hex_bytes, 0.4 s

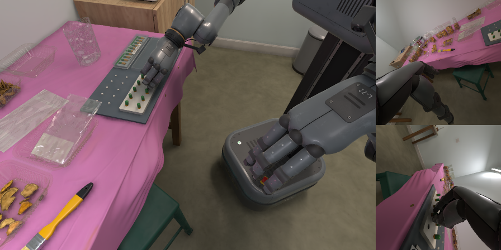R -118 430 518, -61 79 -8, -15 -22 -96, 2, tips 16 37 124, 25 59 126, 6 53 124, -13 41 66. L 154 270 162, 0 100 0, 93 0 37, 96, tips 17 13 122, 29 -106 123, 6 -107 125, -18 -107 121. Camera 1206, 0 78 62, 100 -1 0

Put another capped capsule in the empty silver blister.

7B3818788800800800FFF8008008008008008008008008008018007DB800800800800800800000800800800800800800800800800800800800
